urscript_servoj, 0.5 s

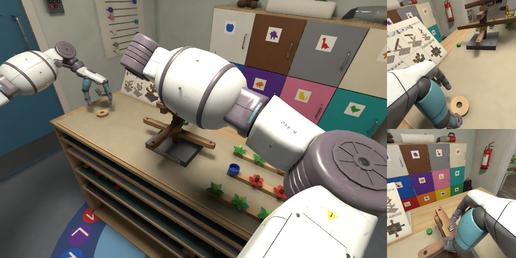R joints 139 23 -84 103 -124 98 -48, 819 68 247, 38 36 -85, 69 -72 0, 25, tips 21 26 153, 22 89 155, 9 56 78. L joints 111 56 -55 56 108 -89 -44, 835 526 77, -19 -17 -97, -67 74 0, 46, tips 21 -13 153, 22 -103 155, 9 -54 92. Torso joints 270. Base. Camera 277 -255 572, 73 34 -59, 46 -88 7
servoj([2.4220, 0.4045, -1.4646, 1.8029, -2.1698, 1.7052, -0.8404]) # right
rq_move(201) # right
set_thumb([0.021, 0.026, 0.153]) # right
set_index([0.022, 0.089, 0.155]) # right
set_middle([0.009, 0.056, 0.078]) # right
servoj([1.9413, 0.9802, -0.9646, 0.9756, 1.8787, -1.5523, -0.7685]) # left
rq_move(157) # left
set_thumb([0.021, -0.013, 0.153]) # left
set_index([0.022, -0.103, 0.155]) # left
set_middle([0.009, -0.054, 0.092]) # left
set_torso([0.270])
set_base([0.000, 0.000, 0.0000])

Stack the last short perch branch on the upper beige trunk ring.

servoj([2.4127, 0.4041, -1.4707, 1.8057, -2.1782, 1.6998, -0.8349]) # right
rq_move(232) # right
set_thumb([0.022, 0.032, 0.152]) # right
set_index([0.023, 0.083, 0.154]) # right
servoj([1.9414, 0.9796, -0.9647, 0.9741, 1.8787, -1.5526, -0.7694]) # left
rq_move(158) # left
set_middle([0.009, -0.054, 0.093]) # left
set_base([0.000, 0.000, 0.0001])
